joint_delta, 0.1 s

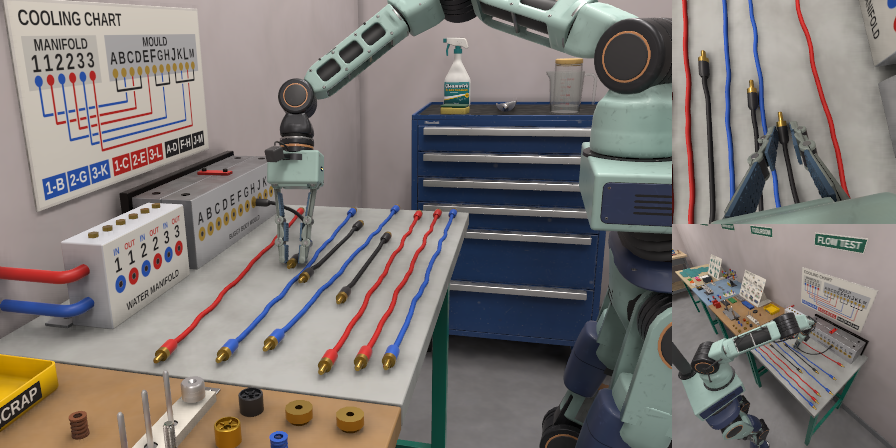R joints 36 67 47 83 -31 50 -85, 587 24 24, -4 34 -94, 99 12 0, 23. Torso joints 433. Base. Camera 185 1081 398, 28 -92 -28, -96 -28 -3

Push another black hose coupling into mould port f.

R500500500501500499500490 B500500500
